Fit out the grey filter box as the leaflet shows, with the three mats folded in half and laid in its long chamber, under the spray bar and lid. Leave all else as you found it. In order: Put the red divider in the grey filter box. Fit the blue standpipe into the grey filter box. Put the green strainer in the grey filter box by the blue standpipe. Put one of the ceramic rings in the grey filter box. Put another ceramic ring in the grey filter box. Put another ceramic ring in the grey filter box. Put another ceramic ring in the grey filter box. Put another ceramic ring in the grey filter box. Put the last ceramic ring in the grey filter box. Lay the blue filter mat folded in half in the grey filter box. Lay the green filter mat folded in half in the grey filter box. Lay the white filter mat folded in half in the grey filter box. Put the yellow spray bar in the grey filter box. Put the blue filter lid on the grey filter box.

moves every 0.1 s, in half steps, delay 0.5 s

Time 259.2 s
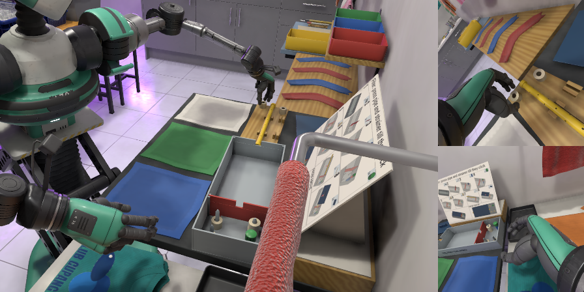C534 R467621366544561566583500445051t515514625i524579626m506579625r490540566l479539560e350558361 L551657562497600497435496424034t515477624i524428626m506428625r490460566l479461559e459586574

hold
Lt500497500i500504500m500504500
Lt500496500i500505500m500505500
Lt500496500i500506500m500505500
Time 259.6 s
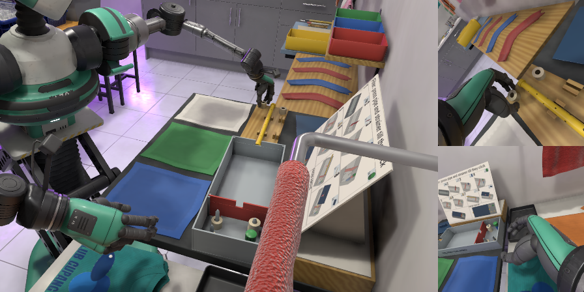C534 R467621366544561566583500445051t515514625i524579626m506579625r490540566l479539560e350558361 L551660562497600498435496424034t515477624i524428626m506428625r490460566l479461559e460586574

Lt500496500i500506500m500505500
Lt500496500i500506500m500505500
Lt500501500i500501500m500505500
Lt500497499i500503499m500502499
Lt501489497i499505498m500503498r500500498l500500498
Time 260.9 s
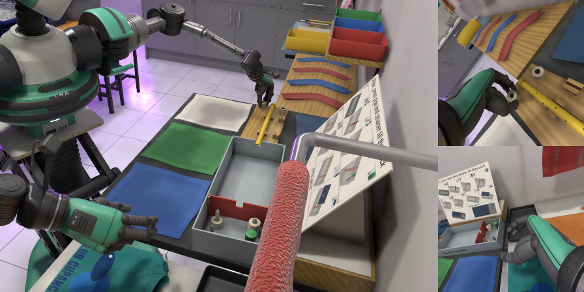C534 R467621366544561566583500445051t515514625i524579626m506579625r490540566l479539560e350558361 L551660562497600497435496424020t515472624i524437625m506437625r490460563l479461557e460586574

Ll500499498
Lt502486497r499499498
Lt501486496r499499499l500499499
Lt501485496
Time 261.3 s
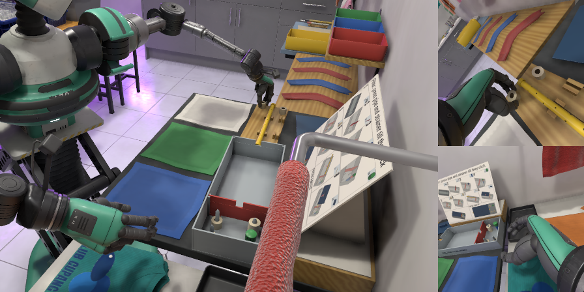C534 R467621366544561566583500445051t515514625i524579626m506579625r490540566l479539560e350558361 L551660562497600498435496424020t515472624i524437625m506437625r491460560l479460554e460586574

Li498509497m499507497r500498499
L500494500
L500476500t502484495
L500452500
L500422500
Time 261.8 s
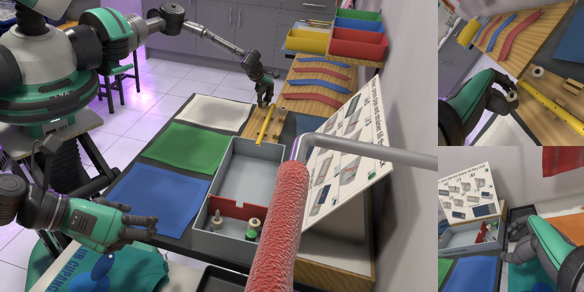C534 R467621366544561566583500445051t515514625i524579626m506579625r490540566l479539560e350558361 L551660562497600497435496424020t515472624i524437625m506437625r490459557l478458551e460586574

L498406496
L494410481498502500500
L490430461500504500500e498504502
L482460434500508500500e504506498
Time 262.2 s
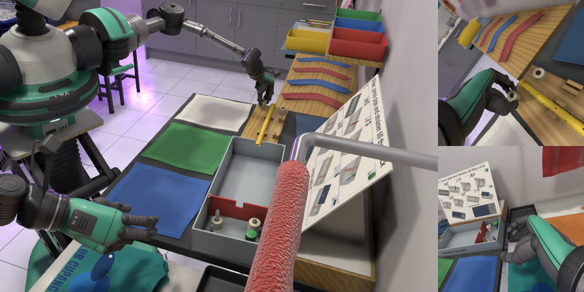C534 R467621366544561566583500445051t515514625i524579626m506579625r490540566l479539560e350558361 L551655562498600498435497424019t515471624i524437625m506437625r490457556l478458551e459585575

L476482413500512500500e513504493
L472496401500514502500e519502490
L470498397500514502500
L470498395500512500500
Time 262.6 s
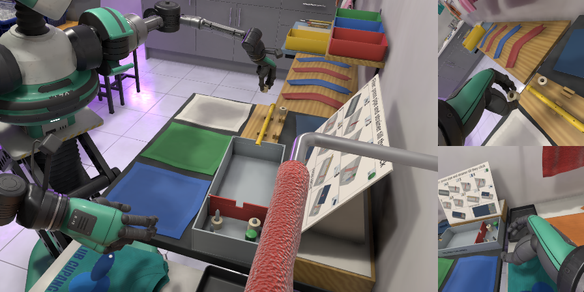C534 R467621366544561566583500445051t515514625i524579626m506579625r490540566l479539560e350558361 L551640559498600497435496425019t515471624i524437625m506437625r490457556l478458551e457584576

L470500395500512500500
L470500395500514502500
L470500397498514502500
L470498397498514500500
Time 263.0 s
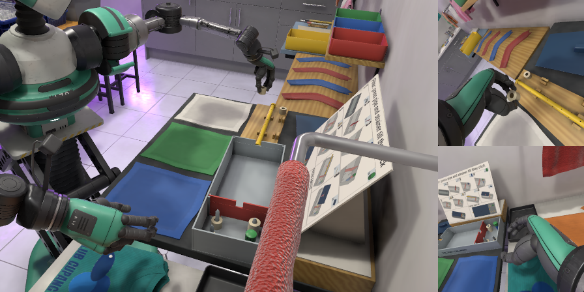C534 R467620366544561566583499445051t515514625i524579626m506579625r490540566l479539560e350558361 L545636539497600498428497431019t515471624i524437625m506437625r490457556l478458551e460585574

L470498397500512500500
L470498397500512500500
L470498397500514502500
L470498397500514502500
